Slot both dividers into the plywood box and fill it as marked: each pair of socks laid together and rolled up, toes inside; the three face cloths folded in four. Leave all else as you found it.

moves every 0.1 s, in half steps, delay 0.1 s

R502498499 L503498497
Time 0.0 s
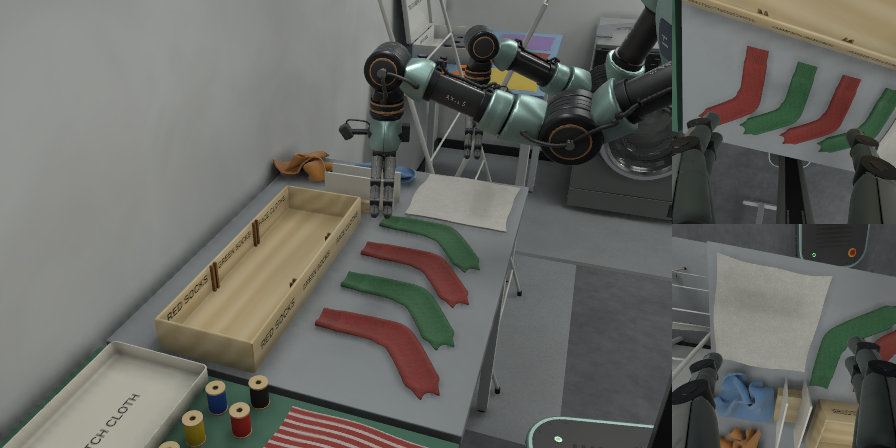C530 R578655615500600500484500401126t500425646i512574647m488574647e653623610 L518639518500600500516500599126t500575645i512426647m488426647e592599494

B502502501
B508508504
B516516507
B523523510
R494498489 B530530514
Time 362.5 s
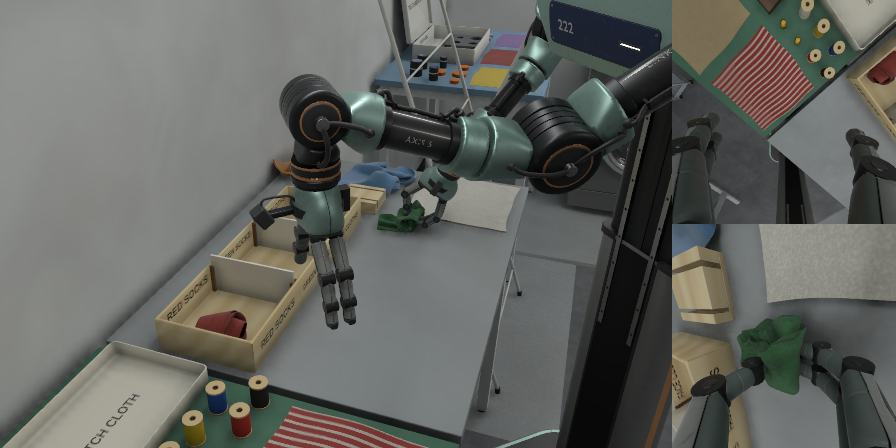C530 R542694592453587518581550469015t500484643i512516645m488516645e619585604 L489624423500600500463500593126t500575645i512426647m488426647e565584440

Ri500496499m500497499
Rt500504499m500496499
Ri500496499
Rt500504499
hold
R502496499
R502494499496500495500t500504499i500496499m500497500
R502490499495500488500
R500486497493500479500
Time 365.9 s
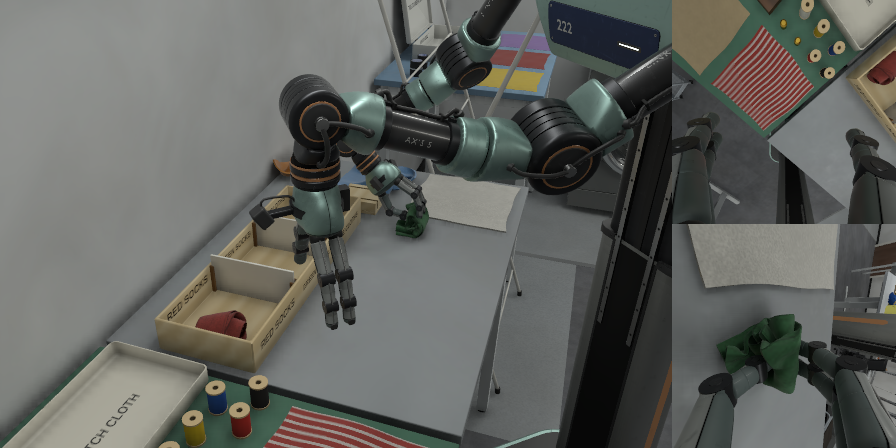C530 R542690588566570473565428474012t500485646i512514647m488514647e566600594 L489624423500600500463500593126t500575645i512426647m488426647e565584440

R502496499501500502500t500500499i500499499m500499500
R500498500502500506500t500498500i500501500m500501500
R500498500504500507500t500497500i500503500m500503500
R497498500503500510500t500495500i500504500m500505500
R498498501505500512500
R498498501505500512500t500495500i500504500m500504500
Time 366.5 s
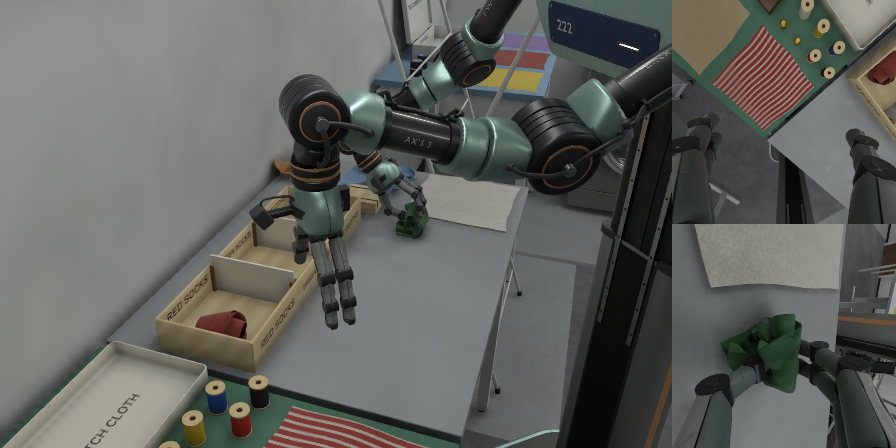C530 R541690588563574475568432472018t500482646i512517647m488517647e569599596 L489624423500600500463500593126t500575645i512426647m488426647e565584440

R497496500505500512500t500497500m500503500
R496496501505500512500t500497500i500504500m500504500
R493498504505500512500t500498500
R493498504505500512500t500496500i500504500m500505500
R491496502505500512500m500503500
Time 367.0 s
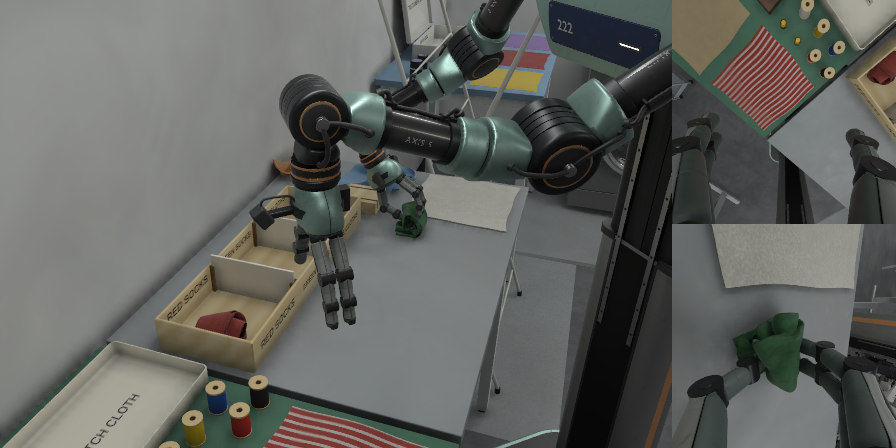C530 R539690589554581478575442470029t500477646i512522647m488522647e573597601 L489624423500600500463500593126t500575645i512426647m488426647e565584440

R491496502505500512500t500496500i500504500m500504500
R490496503505500512500
R491498505505500512500i500503500
R493498504505500512500t500498500m500502500
R493498504505500512500
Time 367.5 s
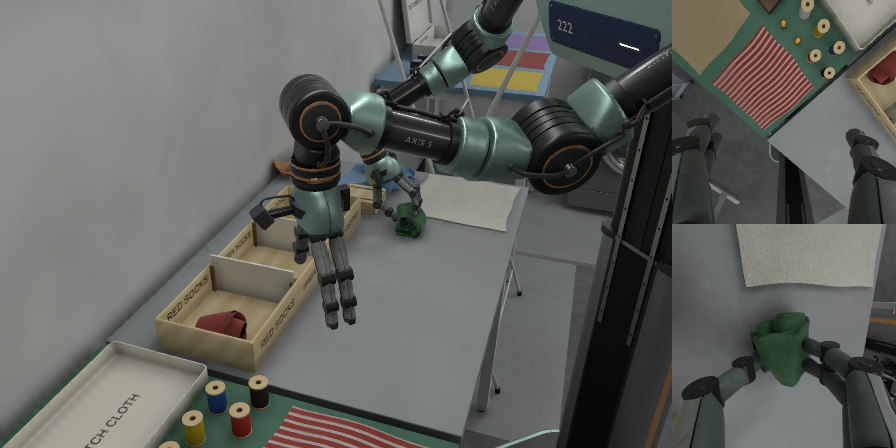C530 R536690590545588482581452467038t500472646i512527647m488527647e576594604 L489624423500600500463500593126t500575645i512426647m488426647e565584440

R491498502505500512500i500501499
R494498502505500512500
R496498501506500513500t500501500i500500499
R498498501507500518500
R500496500508500522500m500499499
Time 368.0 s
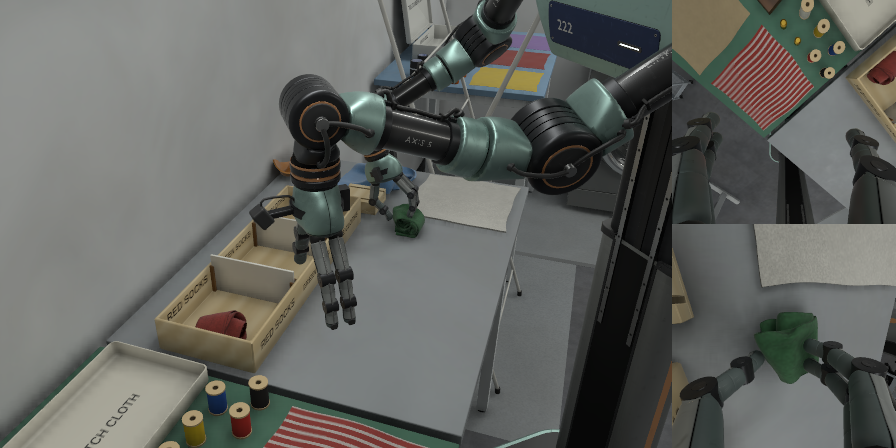C530 R533690591535593486586463465041t500471646i512528646m488528647e579591608 L489624423500600500463500593126t500575645i512426647m488426647e565584440

R501494502509500524500t500505499i500498500m500496499
R503494500510500525500t500508498i500495500m500494499
R502496499508500522500t500510497i500493499m500492499
R503496497506500516500i500494499
Rt500495502i500501501m500502501
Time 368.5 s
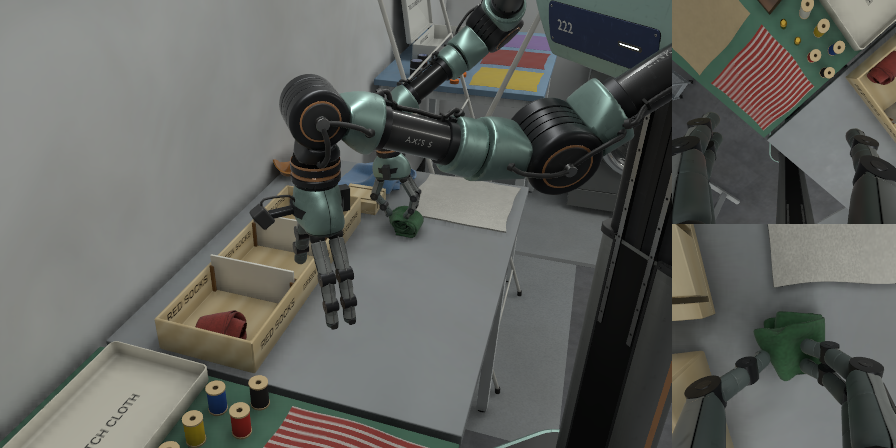C530 R532690591513599495592486463025t500480644i512523646m488522646e586584614 L490624423500600500463500593126t500575645i512426647m488426647e565584440

Rt500493502
hold
hold
Ri500501500
Rm500501500
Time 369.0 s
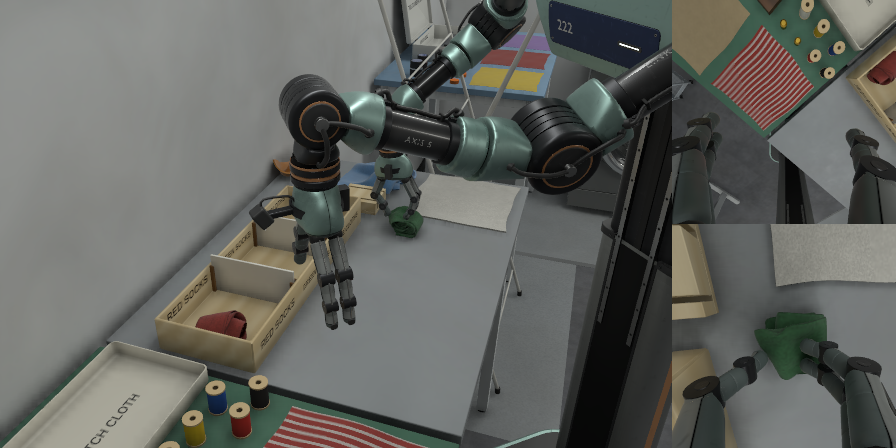C530 R532690591512599495592488463034t500474645i512525647m488524647e586584614 L489624423500600500463500593126t500575645i512426647m488426647e565584440

R502498499501500502500
R502496499502500506500
R504496499503500510500
R507494499506498516500
R506492498509498521500
R506490498510500525500
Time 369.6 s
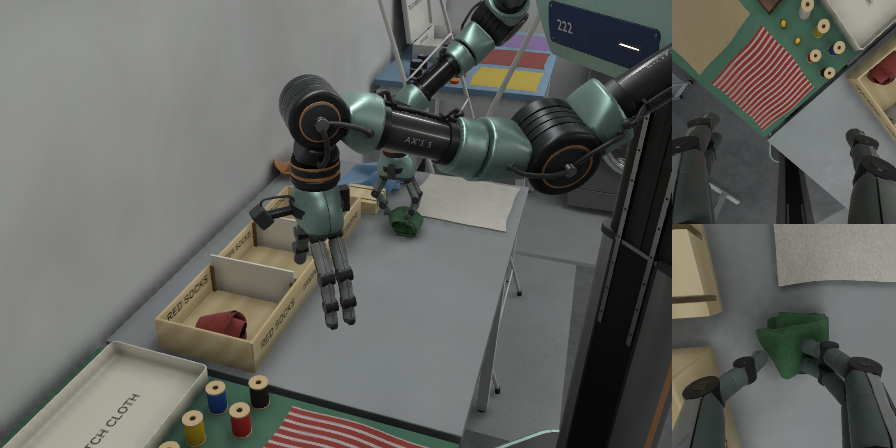C530 R533689591502600499593498464034t500474645i512525647m488525647e590581616 L489624423500600500463500593126t500575645i512426647m488426647e565584440

R507490496509500526500
R507492496508500522500
R506494498508500519500i500499500m500499500
R507496496506500516500t500503499i500497499m500497499
R507498496505500512500t500503500i500496500m500496500
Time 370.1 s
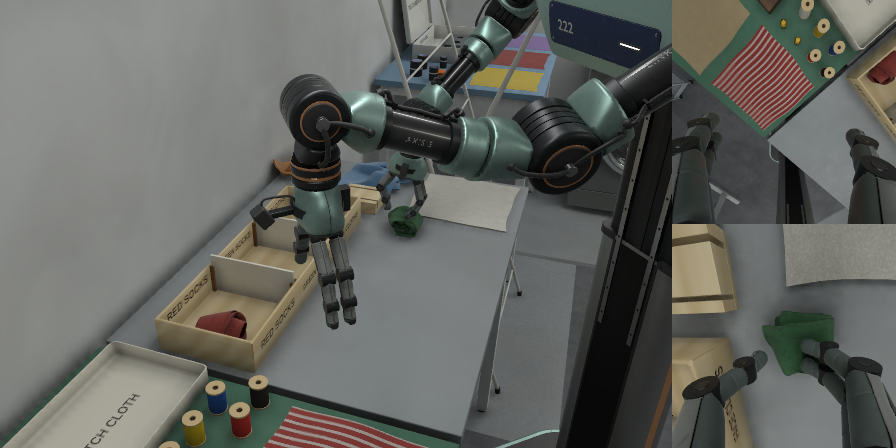C530 R533687591482598507591519464034t500474645i512525647m488525647e597579617 L489624423500600500463500593126t500575645i512426647m488426647e565584440

R509498498505500509500t500504500i500495500m500495500
R510498497502500509500t500504500i500495500m500495500
R510498497502500509500t500504500i500495500m500495500
R512498498502500506500t500504500i500495500m500495500
R509498498503500503500t500504500i500496500m500496500
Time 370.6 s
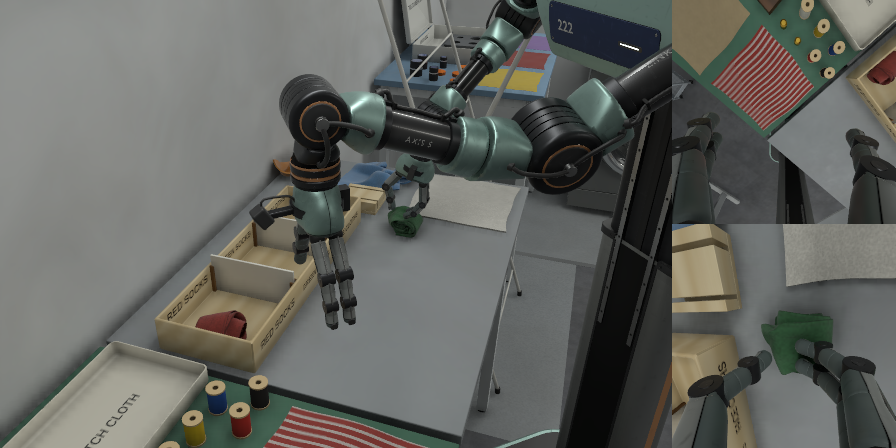C530 R535687591474596510589528465021t500480645i512518647m488518647e602579616 L489624423500600500463500593126t500575645i512426647m488426647e565584440

R506498498t500504501i500497500
Rt500502499i500497499m500497499
R502498499499500496500t500502500i500499500m500499500
R500498500495500488500t500502499i500498499m500498499
R498500501493500482500t500501500i500500501m500500501
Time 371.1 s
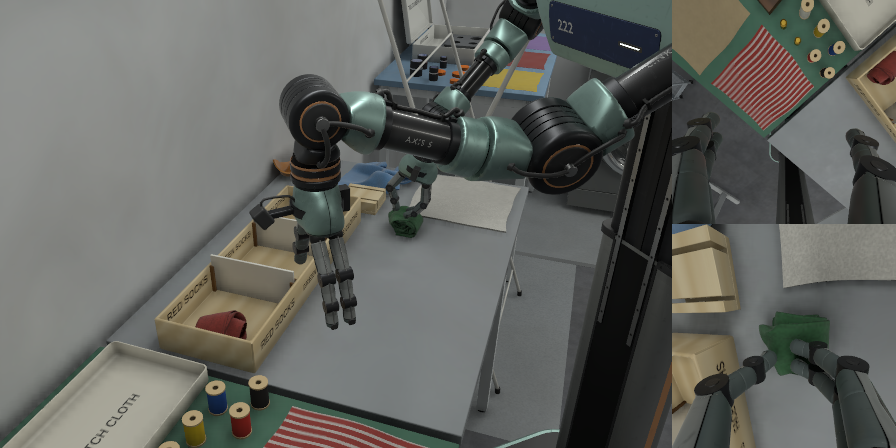C530 R536687590474596510590528465013t500484645i512514646m488514646e602579615 L489624423500600500463500593126t500575645i512426647m488426647e565584440

R498500501491500476500t500502500i500498500m500498500
R500500503490500472500t500504499i500496499m500496499
R498500501489500471500t500499501i500501500m500501500
R498502501487500469500t500499501i500501500m500501500
R497500503486500467500t500498501
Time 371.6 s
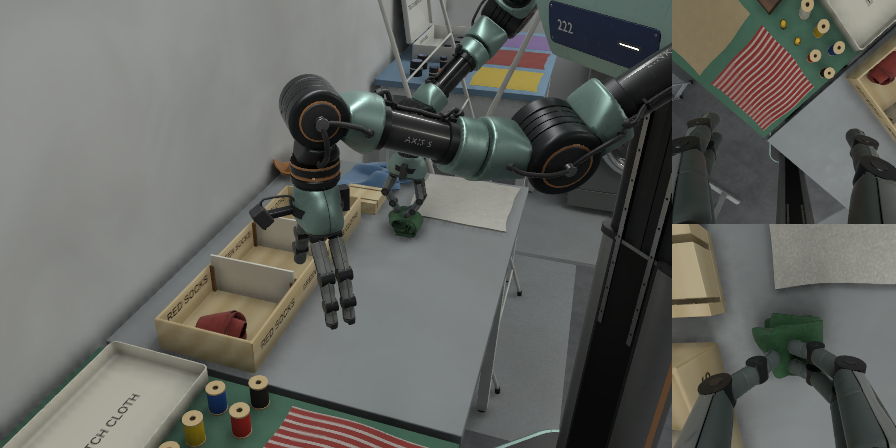C530 R535688591496600502593504464008t500487645i512512646m488512646e593579618 L489624423500600500463500593126t500575645i512426647m488426647e565584440

R498500501486500467500
R498500501489500468500
R499500498489500468500
R499500498490500472500
R500500500490500475500t500499500i500502500m500502500
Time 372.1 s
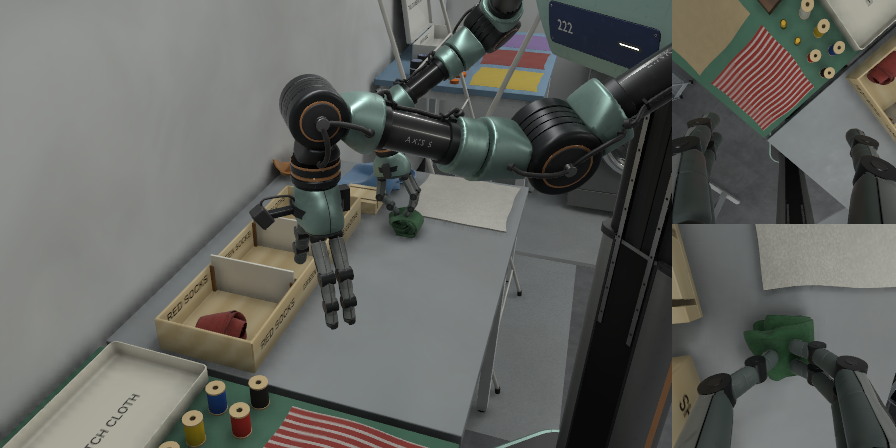C530 R535689591529595489588469465011t500485645i512513646m488513646e581588611 L489624423500600500463500593126t500575645i512426647m488426647e565584440

R501498502491500476500
R502496499492500478500t500496500i500504500m500504500
R502496499493500479500
R504496499493500479500t500496500i500504500m500504500
R504494499494498484500t500496500i500504500m500505500
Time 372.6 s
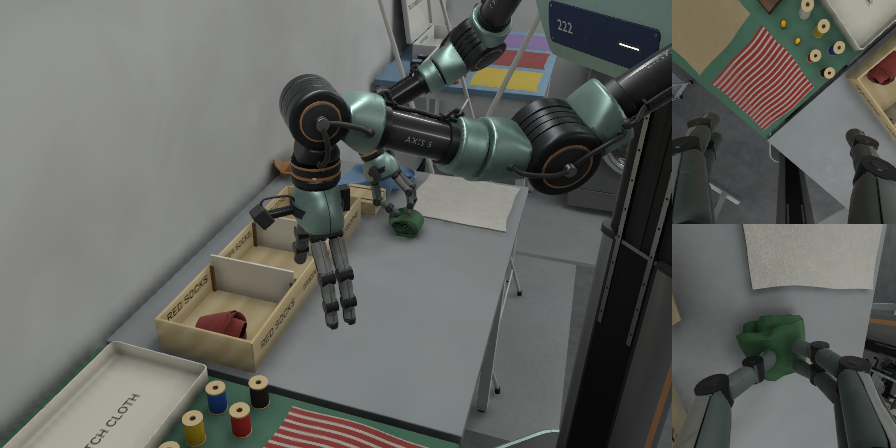C530 R535688591549585481579448469018t500482646i512517646m488517646e572595603 L489624423500600500463500593126t500575645i512426647m488426647e565584440

R505494496495498488500t500496500i500504500
R507496496499500496500t500495500i500505500m500505500
R509498498503500503500t500496500
R509498498503500510500t500496500i500505500m500504500
R510498497504500515500t500496500i500504500m500504500
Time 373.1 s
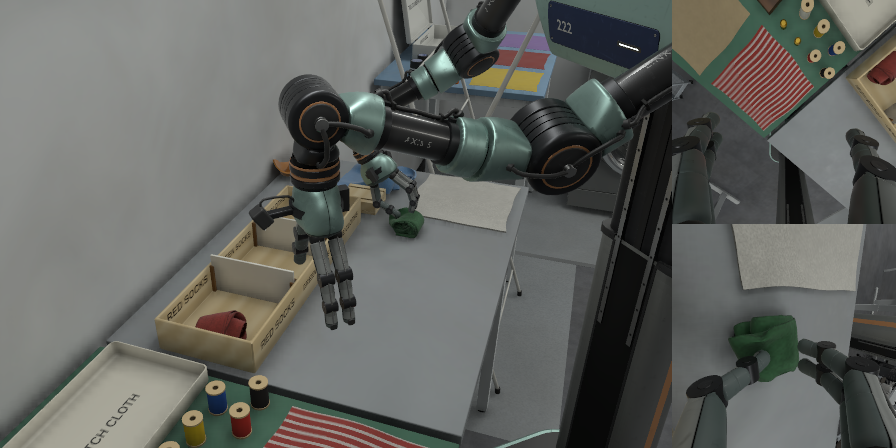C530 R536688590554582479576442471030t500476646i512523646m488523646e571596601 L489624423500600500463500593126t500575645i512426647m488426647e565584440

R510498497507500518500t500496500i500504500m500505500
R512498495508500519500t500496500i500504500
R512498495508500522500t500496500i500504500m500504500
R512498495509500524500t500496500i500504500m500504500
R513498497509502524500t500496500i500504500m500504500
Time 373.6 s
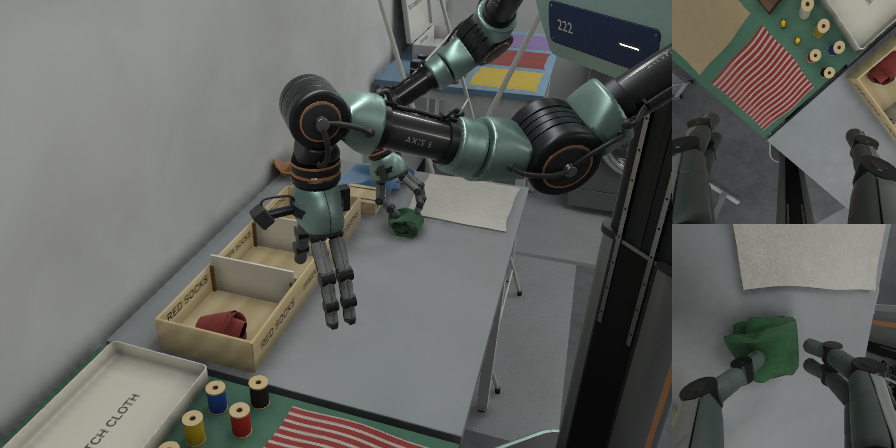C530 R538688590540591485585458468041t500470646i512529646m488529646e580590609 L489624423500600500463500593126t500575645i512426647m488426647e565584440

R513500494508502522500t500496500i500504500m500504500
R512500495509500524500t500496500i500504500m500504500
R512502495509500526500t500496500i500504500m500504500
R512506495510500528500t500496500i500504500m500504500
R513508494511500529500t500496500i500504500m500504500
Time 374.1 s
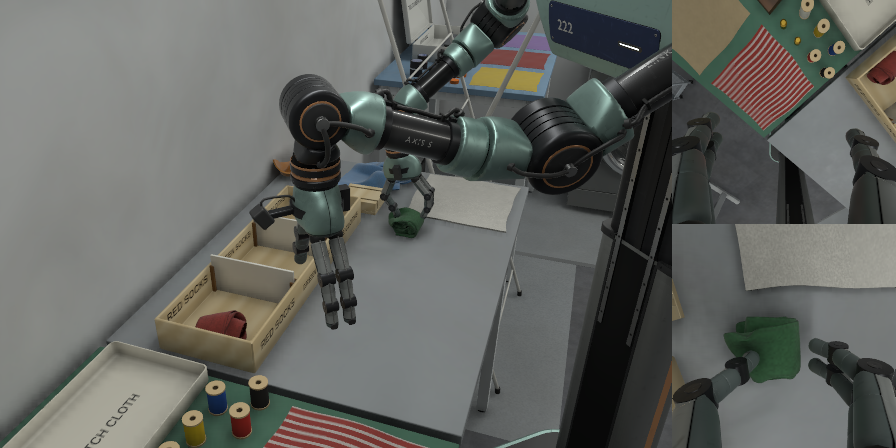C530 R540689589515599494592483464054t500464645i512535646m488535646e591582616 L489624423500600500463500593126t500575645i512426647m488426647e565584440

R512508495511500529500
R510508497510500528500
R507510496511500529500
R504510499511500529500
R503510500510500528500
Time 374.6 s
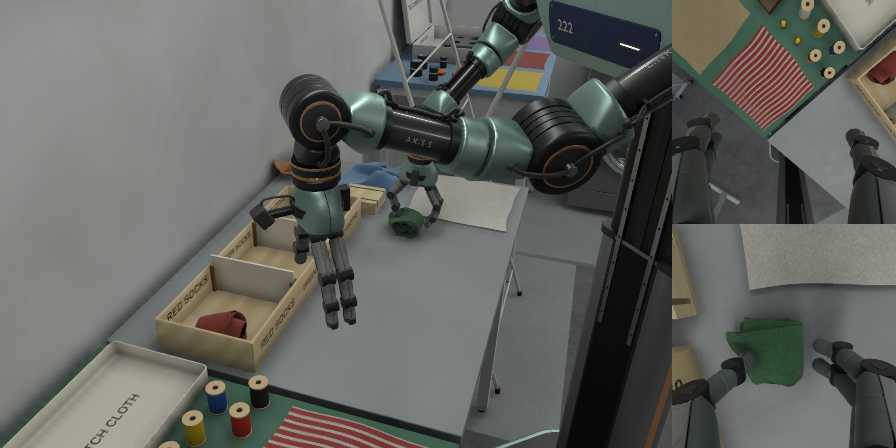C530 R542692588488599505592513464060t500461645i512538646m488538646e603582613 L489624423500600500463500593126t500575645i512426647m488426647e565584440

R502508499510500525500t500501500
R502506499509500524500t500504500i500497500m500497500
R502504499507500518500t500503500
R502502499505500512500t500503500
R500498500504500507500t500503500i500497500m500497500
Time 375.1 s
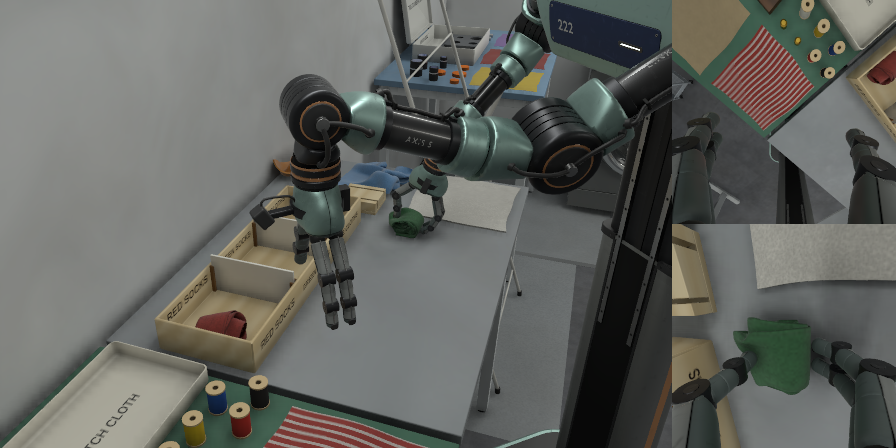C530 R541694589469594512588533466055t500464645i512536646m488536646e612585607 L490624423500600500463500593126t500575645i512426647m488426647e565584440

R501498502i500498500m500498500
R500498500501500504500t500506499i500495500m500495500
R500498500t500510498i500493499m500493499
R500498500501500502500t500509498i500493499m500493499
R498498501501500502500t500508499i500493499m500493499
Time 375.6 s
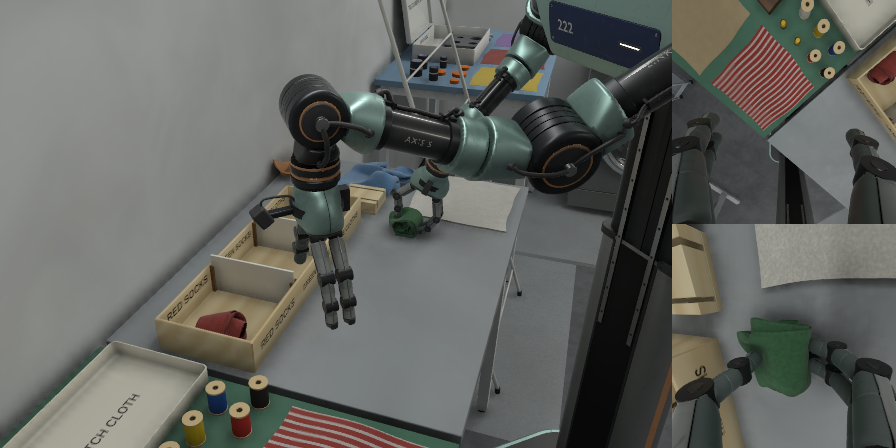C530 R540694589465593513587537466041t500472644i512530646m488530646e613585606 L489624423500600500463500593126t500575645i512426647m488426647e565584440

Rt500506499i500494499m500494499
R500496500t500505500i500494500m500494500
R498496501t500505500i500495500m500495500
R498496501t500504500i500495500m500495500
R498496501499500498500t500505499i500495499m500495499
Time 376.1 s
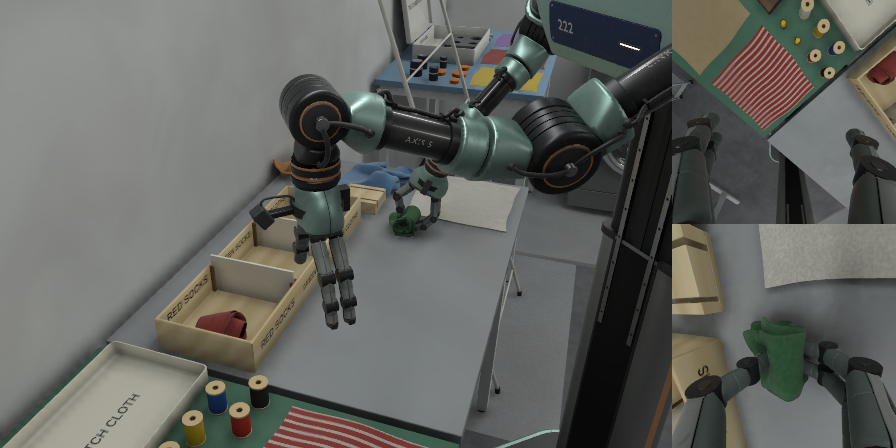C530 R539694589465593514586538467025t500480644i512522646m488522645e612585607 L489624423500600500463500593126t500575645i512426647m488426647e565584440

R500496500t500505499i500495499m500495499
R500496500500500497500
R500496500500500497500t500504499i500496500m500496500
R502496499499500498500t500504499i500496500m500496500
R502498499
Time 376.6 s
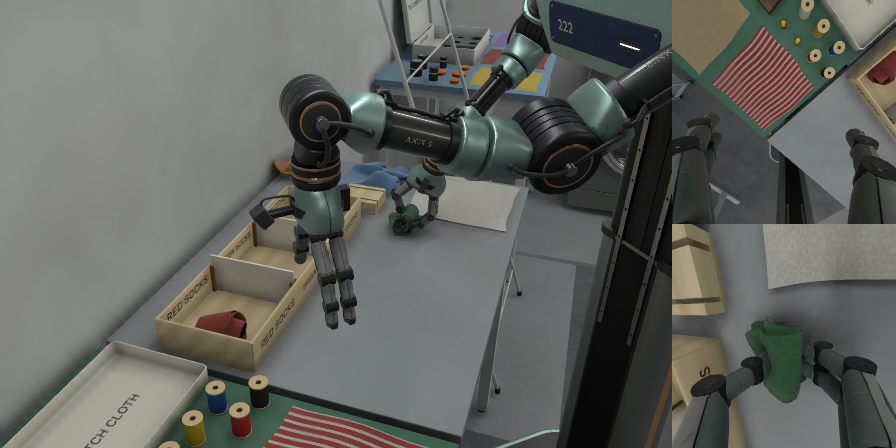C530 R539693590467593513587536466017t500484643i512518645m488518645e611585608 L489624423500600500463500593126t500575645i512426647m488426647e565584440

Rt500504499i500496499m500496499
Rt500505499m500496499
Ri500496499
Rm500496499
Ri500496499
Rt500505498i500496499m500496499
R503494497
R503488497m500496499
R503480497500502500500i500496499
